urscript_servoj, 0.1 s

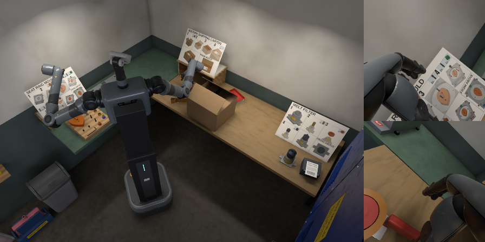R joints 11 42 27 69 66 -85 -68, 484 -581 138, 1 0 -100, 78 62 0, 96, tips 17 -13 122, 29 102 125, 6 107 124, -13 40 67. L joints -3 66 26 125 59 -79 26, 514 447 438, 16 1 -99, -98 -8 -16, 96, tips 17 13 122, 29 -105 124, 6 -107 124, -18 -107 121. Torso joints 836. Base. Camera -1260 22 1694, 63 -19 -75, -31 -95 -2
servoj([0.1898, 0.7389, 0.4645, 1.2036, 1.1480, -1.4890, -1.1819]) # right
rq_move(0) # right
set_thumb([0.017, -0.013, 0.122]) # right
set_index([0.029, 0.102, 0.125]) # right
set_middle([0.006, 0.107, 0.124]) # right
set_ring([-0.013, 0.040, 0.067]) # right
servoj([-0.0603, 1.1495, 0.4494, 2.1764, 1.0341, -1.3838, 0.4466]) # left
rq_move(0) # left
set_thumb([0.017, 0.013, 0.122]) # left
set_index([0.029, -0.105, 0.124]) # left
set_middle([0.006, -0.107, 0.124]) # left
set_ring([-0.018, -0.107, 0.121]) # left
set_torso([0.836])
set_base([0.000, 0.000, 0.0000])

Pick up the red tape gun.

servoj([0.2045, 0.7243, 0.4435, 1.1339, 1.1413, -1.4436, -1.2317]) # right
rq_move(30) # right
set_thumb([0.017, -0.002, 0.124]) # right
set_index([0.028, 0.097, 0.125]) # right
set_middle([0.006, 0.098, 0.124]) # right
servoj([-0.0587, 1.1507, 0.4471, 2.1757, 1.0337, -1.3834, 0.4477]) # left
set_index([0.029, -0.106, 0.124]) # left
set_middle([0.006, -0.107, 0.125]) # left
set_base([0.000, 0.000, -0.0003])
